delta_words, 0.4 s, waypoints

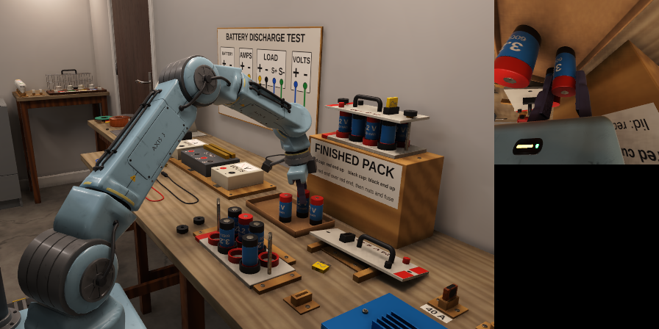R 152 407 1058, 20 98 -5, 23 0 97, 31. Camera 467, 0 29 96, 100 0 0

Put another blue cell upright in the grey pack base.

R up 48 near 1 tipaway 0 close 10
